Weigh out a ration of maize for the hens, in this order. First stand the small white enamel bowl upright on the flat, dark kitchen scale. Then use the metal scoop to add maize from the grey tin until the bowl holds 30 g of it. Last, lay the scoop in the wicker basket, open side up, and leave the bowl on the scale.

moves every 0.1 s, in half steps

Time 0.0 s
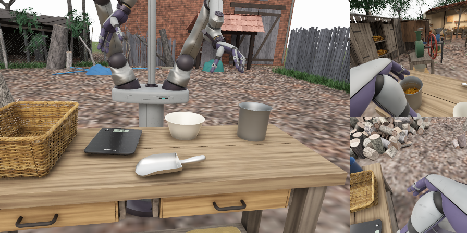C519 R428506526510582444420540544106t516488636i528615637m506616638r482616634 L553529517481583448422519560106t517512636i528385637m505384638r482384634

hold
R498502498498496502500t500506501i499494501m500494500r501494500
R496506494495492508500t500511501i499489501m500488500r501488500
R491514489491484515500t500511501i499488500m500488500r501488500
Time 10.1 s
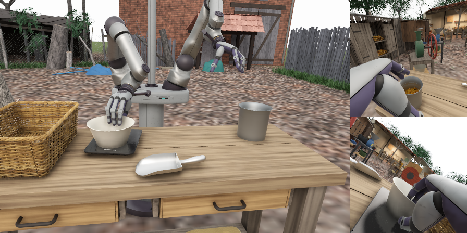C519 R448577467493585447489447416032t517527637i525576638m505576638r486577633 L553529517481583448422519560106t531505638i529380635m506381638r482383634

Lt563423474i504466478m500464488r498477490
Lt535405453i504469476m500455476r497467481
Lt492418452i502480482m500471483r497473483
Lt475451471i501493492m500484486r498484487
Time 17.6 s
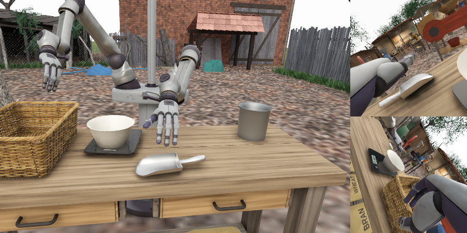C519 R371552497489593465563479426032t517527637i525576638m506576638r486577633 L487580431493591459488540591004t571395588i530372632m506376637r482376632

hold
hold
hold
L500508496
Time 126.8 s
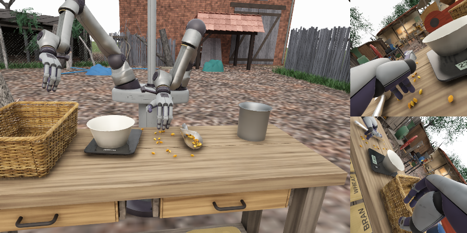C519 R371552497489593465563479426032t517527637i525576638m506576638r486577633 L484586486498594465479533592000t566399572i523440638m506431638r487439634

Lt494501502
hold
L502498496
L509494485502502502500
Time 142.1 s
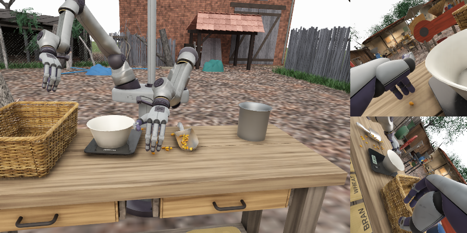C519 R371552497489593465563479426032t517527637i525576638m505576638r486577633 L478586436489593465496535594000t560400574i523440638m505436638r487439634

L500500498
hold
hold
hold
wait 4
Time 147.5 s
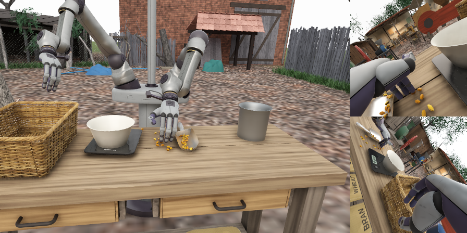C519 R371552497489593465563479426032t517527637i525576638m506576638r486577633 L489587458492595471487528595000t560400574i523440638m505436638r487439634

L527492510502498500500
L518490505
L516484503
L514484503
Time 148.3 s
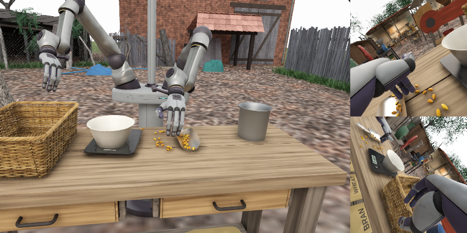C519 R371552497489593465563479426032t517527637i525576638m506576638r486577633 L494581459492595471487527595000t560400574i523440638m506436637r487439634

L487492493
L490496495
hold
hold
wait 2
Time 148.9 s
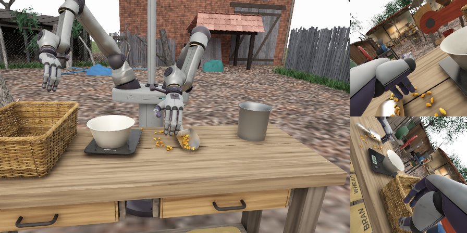C519 R371552497489593465563479426032t517527637i525576638m505576638r486577633 L492581458492595471487527595000t560400574i523440638m505436637r487439634

hold
hold
hold
hold
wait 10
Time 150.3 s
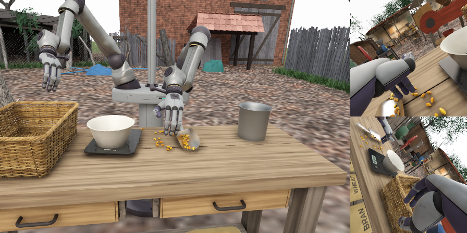C519 R371552497489593465563479426032t517527637i525576638m506576638r486577633 L492581458492595471487527595000t560400574i523440638m506436637r487439634

L495506510500498500500
L490512523500494500500
L486518531500494500500
L487524535500494500500
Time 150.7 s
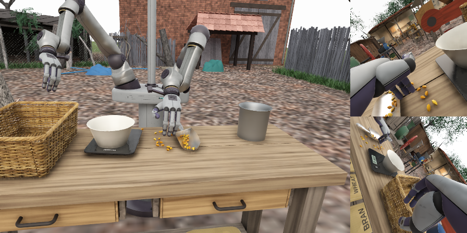C519 R371552497489593465563479426032t517527637i525576638m506576638r486577633 L491583462493595471484527595000t560400574i523440638m505436637r487439634

L492528525500496500500
L497530514500498500500
L507522508
L514510505
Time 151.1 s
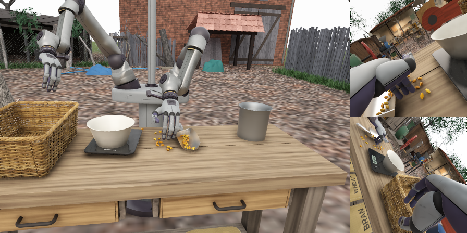C519 R371552497489593465563479426032t517527637i525576638m505576638r486577633 L490589466493595471482528594000t560400574i523440638m506436637r487439634

L516498503
L516492503r500501500
L516490503
L514490503
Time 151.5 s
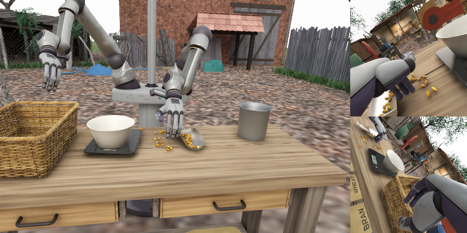C519 R371552497489593465563479426032t517527637i525576638m506576638r486577633 L494587467493595471482528594000t560400574i523440638m505436637r487440634

L514486503
L514486503r500500499
L512490503
L506492502r500499500
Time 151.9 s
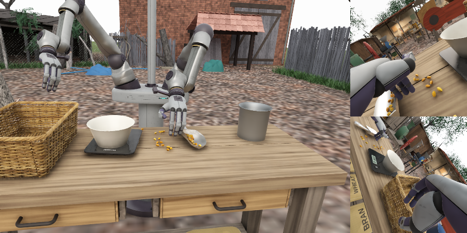C519 R371552497489593465563479426032t517527637i525576638m505576638r486577633 L497585468493595471482528594000t560400574i523440638m505436637r487440633

L494492496
L481496493
L475498494
L478498496
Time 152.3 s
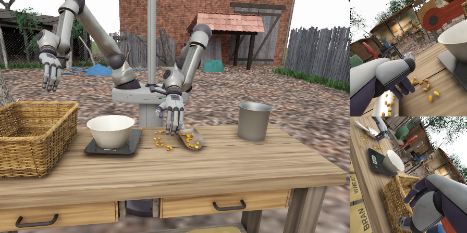C519 R371552497489593465563479426032t517527637i525576638m506576638r486577633 L493584466493595471482528594000t560400574i523440638m505436637r487439633

L486498497
hold
hold
hold
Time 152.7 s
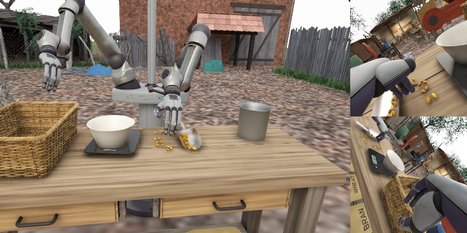C519 R371552497489593465563479426032t517527637i525576638m505576638r486577633 L492584466493595471482528594000t560400574i523440638m505436637r487439633

hold
hold
hold
hold
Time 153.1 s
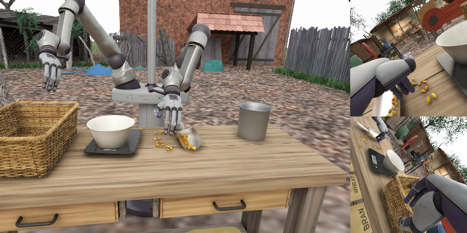C519 R371552497489593465563479426032t517527637i525576638m506576638r486577633 L492584466493595471482528594000t560400574i523440638m506436637r487439633

hold
hold
hold
hold
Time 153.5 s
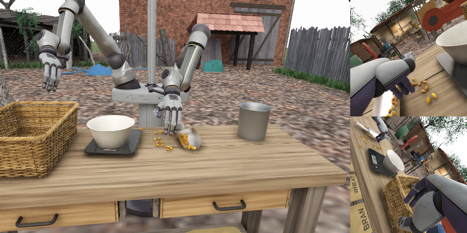C519 R371552497489593465563479426032t517527637i525576638m506576638r486577633 L492584466493595471482528594000t560400574i523440638m506436637r487439633

hold
hold
hold
hold
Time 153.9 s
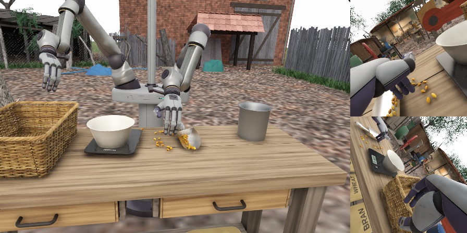C519 R371552497489593465563479426032t517527637i525576638m506576638r486577633 L492584466493595471482528594000t560400574i523440638m506436637r487439633

hold
hold
hold
hold
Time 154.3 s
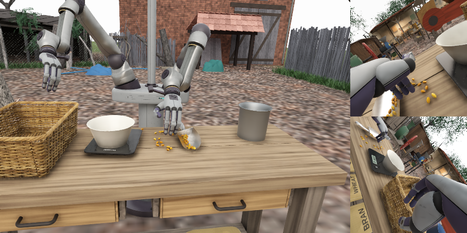C519 R371552497489593465563479426032t517527637i525576638m506576638r486577633 L492584466493595471482528594000t560400574i523440638m505436637r487439633

L501502482
L499504458498502500500
L499508434496504498500
L500510422494504498500
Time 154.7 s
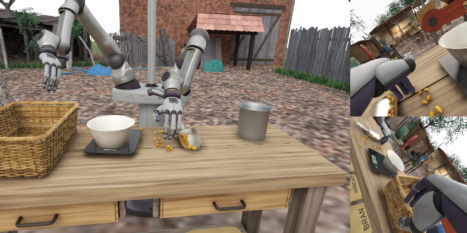C519 R371552497489593465563479426032t517527637i525576638m506576638r486577633 L492585458493595470483529594000t560400574i523440638m505436637r487439633

L500512420494504500500
L501514430494504500500
L501522454494504500500
L501526482
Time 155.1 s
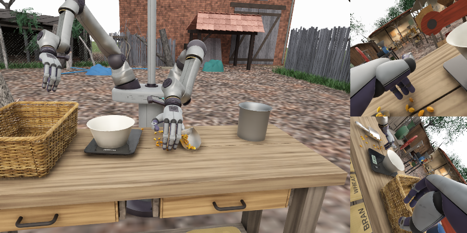C519 R371552497489593465563479426032t517527637i525576638m506576638r486577633 L491589443492594467487532594000t560400574i523440638m505436637r487439633

L501522508
L502512526498498500500
L503504536
L499504542500498500500
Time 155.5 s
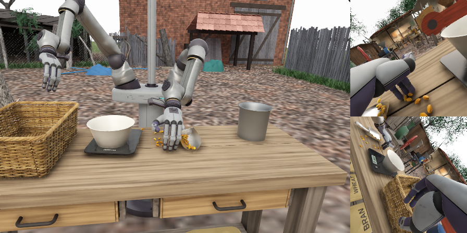C519 R371552497489593465563479426032t517527637i525576638m506576638r486577633 L492591449493593465486534593000t560400574i523440638m506435638r487439633

L499502546m500502500
L500502548502498500500m500503500
L502504550m500504500
L500504548m500504500
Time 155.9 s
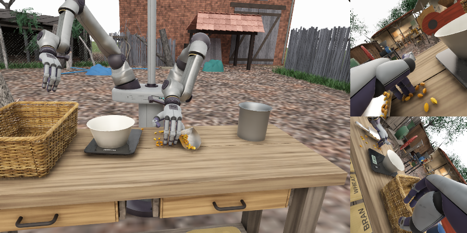C519 R371552497489593465563479426032t517527637i525576638m506576638r486577633 L492591459493593465485534593000t560400574i523440638m506436639r487439633

L502504550502498500500
L502506552m500503498
L502506552502498502500
L502506550m500500497
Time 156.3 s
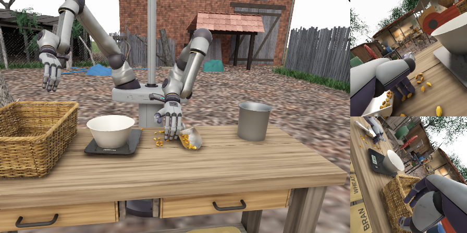C519 R371552497489593465563479426032t517527637i525576638m505576638r486577633 L492591470493593464483534593000t560400574i523440638m505438637r487439634

L502504548502498500500m500498498r500501500
L503504544m500497499
L503502540504498500500m500498501
L503502540m500500502r500501500
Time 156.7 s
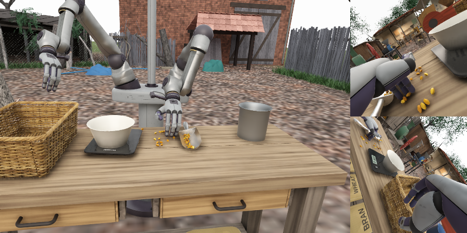C519 R371552497489593465563479426032t517527637i525576638m505576638r486577633 L493591480494594466482533593000t560400574i523440638m505435636r487439634

L499502538502498500500r500502500
L499502536502498500500
L497502538m500502501
L499502534m500504500r500499500
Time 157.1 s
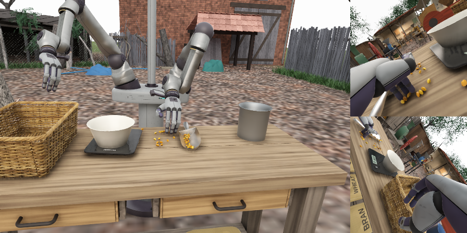C519 R371552497489593465563479426032t517527637i525576638m505576638r486577633 L493591487495594466481533593000t560400574i523440638m506434638r488441634

L498492522504498502500m500506499
L499482510506498502500m500507498
L498474498m500502499
L499476492502498500500m500498500
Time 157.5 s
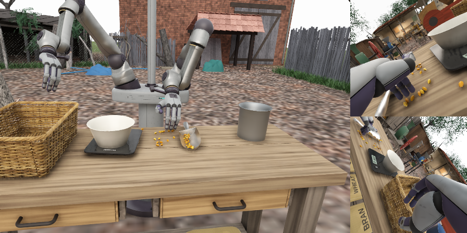C519 R371552497489593465563479426032t517527637i525576638m505576638r486577633 L492587489494595468480530593000t560400574i523440638m505440637r487440634

L499484492m500496500
hold
L500500500m500498500
hold
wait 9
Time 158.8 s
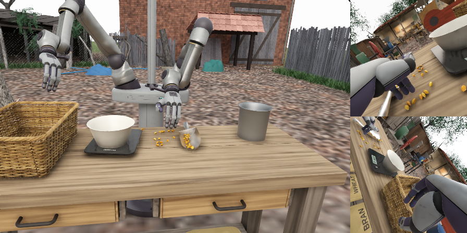C519 R371552497489593465563479426032t517527637i525576638m505576638r486577633 L492586489495595468480530593000t560400574i523440638m505436637r487440634

hold
hold
hold
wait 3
L504492496502500500500
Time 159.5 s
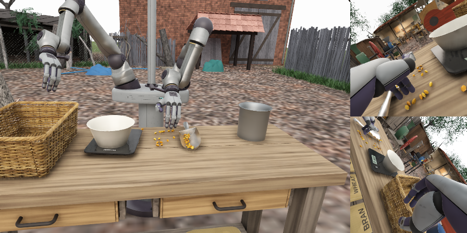C519 R371552497489593465563479426032t517527637i525576638m505576638r486577633 L492586489495595469480530593000t560400574i523440638m505436637r487440634

L509484489502498500500
L516474479502498500500
L526466470502498500500
L539466461502496502500
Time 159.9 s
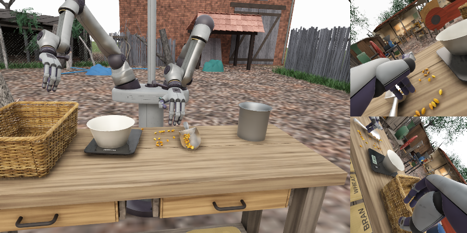C519 R371552497489593465563479426032t517527637i525576638m506576638r486577633 L497580484495595470478528593000t560400574i523440638m506436637r487440634

L553468454502496502500
L562480451504498502500
L566490451
L563496455502500500500
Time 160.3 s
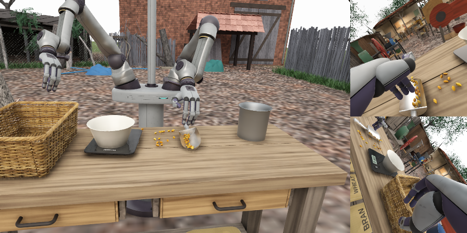C519 R371552497489593465563479426032t517527637i525576638m505576638r486577633 L509576474494596472476526594000t560400574i523440638m506436637r487440634

L553498464
L540498475
L523498486500500500500
L512500493
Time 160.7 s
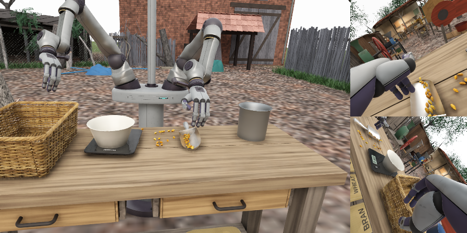C519 R371552497489593465563479426032t517527637i525576638m506576638r486577633 L518576468494596473477525594000t560400574i523440638m506436637r487440634

hold
hold
L498500500
hold
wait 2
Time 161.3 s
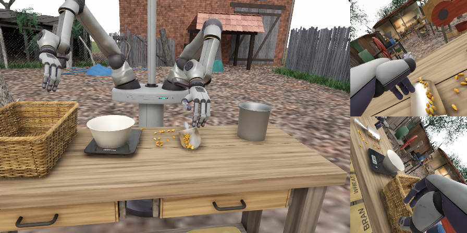C519 R371552497489593465563479426032t517527637i525576638m506576638r486577633 L518576468494596473477525594000t560400574i523440638m506436637r487440634

hold
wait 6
L506504506
L513510511
L515514513502500502500
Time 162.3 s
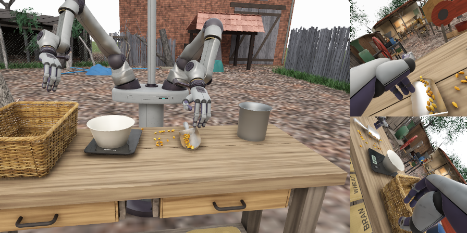C519 R371552497489593465563479426032t517527637i525576638m505576638r486577633 L519577469494596473477525594000t560400574i523440638m505436637r487440634

L513518511
L513520507
L510520503
L512518501
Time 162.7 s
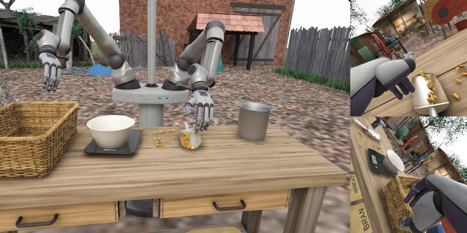C519 R371552497489593465563479426032t517527637i525576638m505576638r486577633 L522581471494596474477524594000t560400574i523440638m505436637r487440634

L512516501
L512514499
L512514499
L514516501
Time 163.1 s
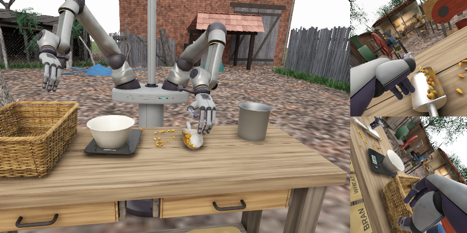C519 R371552497489593465563479426032t517527637i525576638m506576638r486577633 L524584471494596474477524594000t560400574i523440638m505436637r487440634

L512514501
L508506499
L504500500
L502488500
